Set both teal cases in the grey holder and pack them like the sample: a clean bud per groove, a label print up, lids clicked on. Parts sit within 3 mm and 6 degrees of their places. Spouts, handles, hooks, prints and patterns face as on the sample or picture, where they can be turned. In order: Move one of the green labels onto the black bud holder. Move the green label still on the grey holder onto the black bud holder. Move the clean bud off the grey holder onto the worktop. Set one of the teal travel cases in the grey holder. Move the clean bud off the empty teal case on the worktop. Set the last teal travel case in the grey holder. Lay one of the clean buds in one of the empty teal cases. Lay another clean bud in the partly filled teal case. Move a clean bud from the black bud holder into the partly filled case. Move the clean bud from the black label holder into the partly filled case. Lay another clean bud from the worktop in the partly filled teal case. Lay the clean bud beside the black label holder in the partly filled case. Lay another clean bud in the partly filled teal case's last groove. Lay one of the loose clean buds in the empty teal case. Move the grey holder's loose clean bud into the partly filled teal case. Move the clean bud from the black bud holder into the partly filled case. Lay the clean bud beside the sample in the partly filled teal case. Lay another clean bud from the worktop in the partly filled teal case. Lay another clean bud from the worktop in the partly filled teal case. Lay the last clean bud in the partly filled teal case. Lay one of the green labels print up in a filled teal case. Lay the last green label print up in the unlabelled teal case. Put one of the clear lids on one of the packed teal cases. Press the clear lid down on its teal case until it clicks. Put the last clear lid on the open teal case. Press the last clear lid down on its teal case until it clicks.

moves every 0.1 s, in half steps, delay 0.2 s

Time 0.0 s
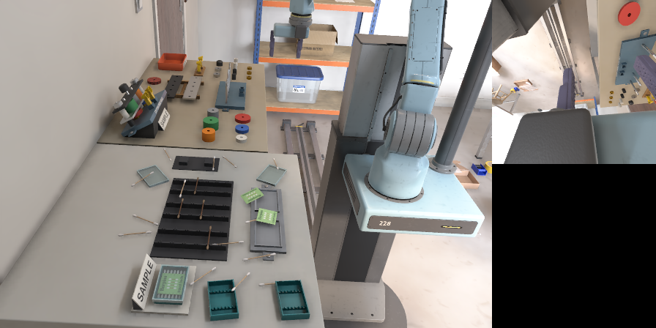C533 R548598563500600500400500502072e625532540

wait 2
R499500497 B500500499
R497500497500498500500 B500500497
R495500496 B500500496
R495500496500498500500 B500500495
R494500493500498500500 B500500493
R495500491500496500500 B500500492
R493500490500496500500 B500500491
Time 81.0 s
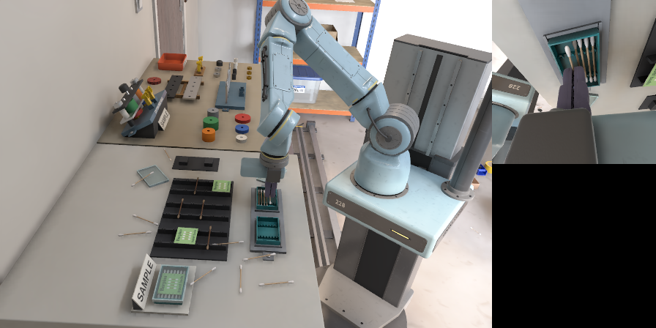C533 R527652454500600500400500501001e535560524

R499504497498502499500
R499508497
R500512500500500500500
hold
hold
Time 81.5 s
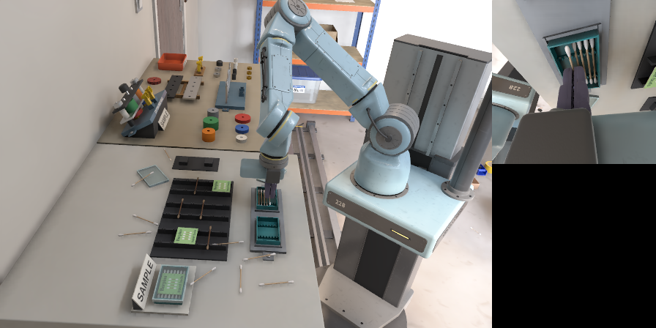C533 R527653454500600500400500502001e534561524

hold
R500500500500500500510
R500500500500500500506
hold
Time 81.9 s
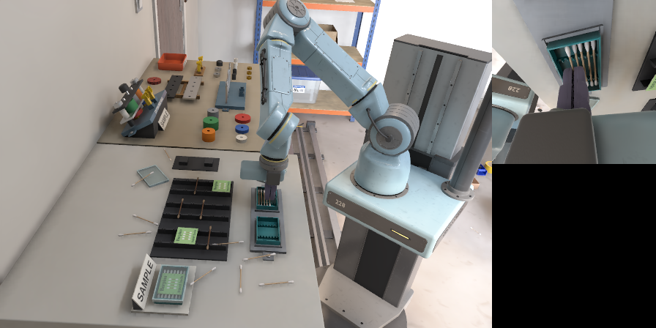C533 R527654454500600500400500501001e533561524

hold
R500494500
R498480499500498500500
R485470509500496500500
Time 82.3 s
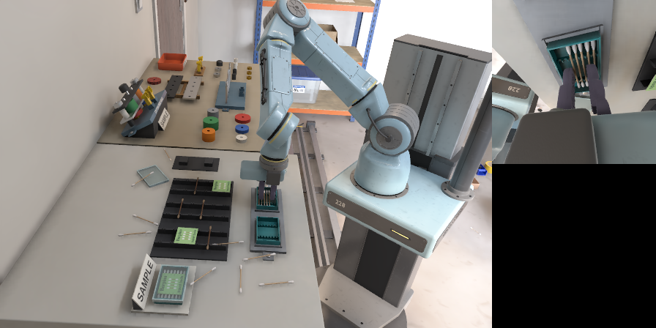C533 R527653454500600500400500501014e534561524

R464468526500492500500
R441474544500488500500
R425486556500486500500
R412496564500484500500
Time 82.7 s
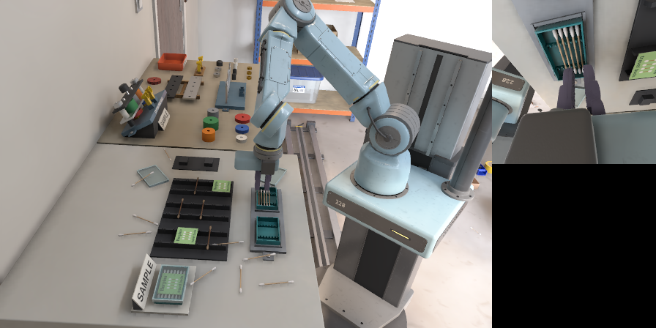C533 R520647459500600500400500495012e538558529

R409500567500484500500
R412500566500484500500e497526531
R410500565500484500500e492528527
R410500565502484501500e491526520
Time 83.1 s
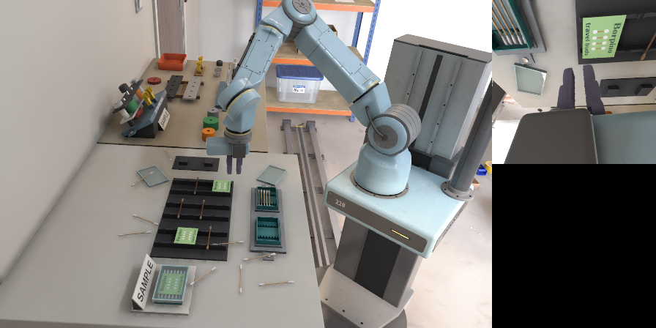C533 R501646473500600499401500483012e539562537

R410500565502482501500e490526513
R410500565500482500500
R410500565499484502500
R411500563501484503500
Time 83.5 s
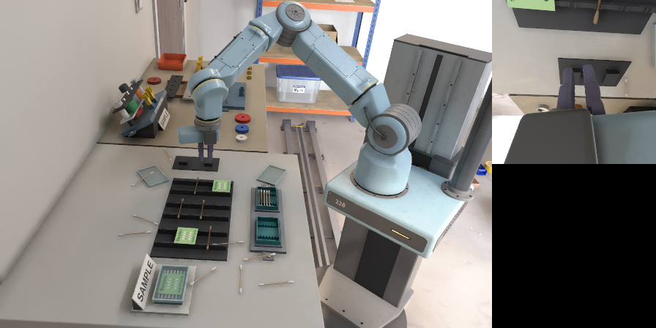C533 R481646488501600500404501471012e537569541

R414500560502484501500
R424500554500486500500
R438500545500488500500
R452498534501490503500
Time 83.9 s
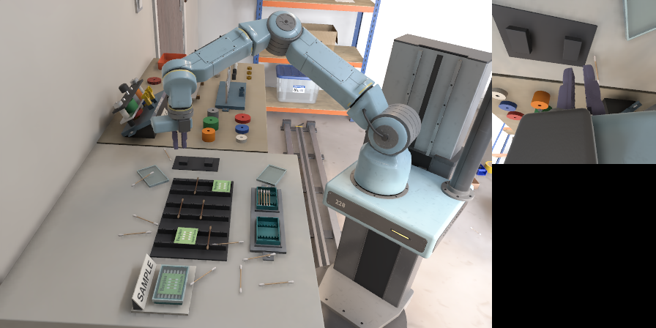C533 R462646501500600500408500460012e532575539

R469500521501494503500
R484500512
R491500505
hold
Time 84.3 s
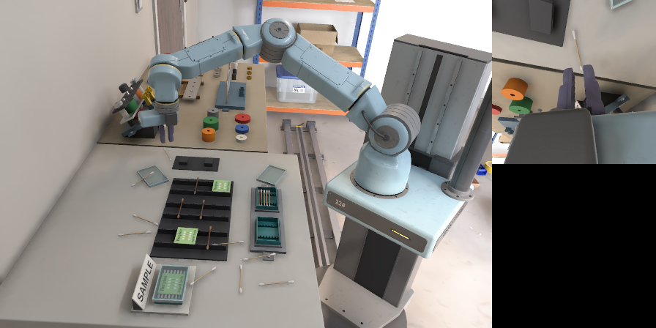C533 R455646507500600500410500456012e529579538

hold
hold
R500520500
R500540500
R500548500
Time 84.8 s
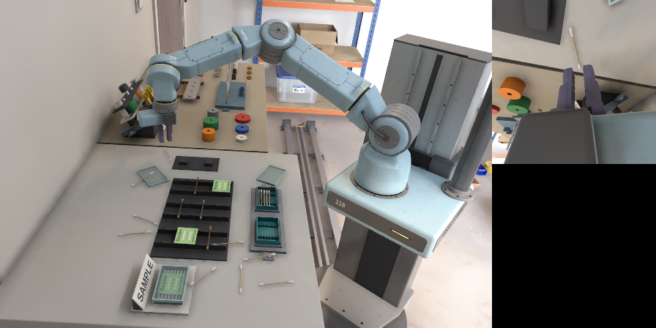C533 R454647507499600500410499456012e528580538

R500544500
R500532500
R500518500
R500508500
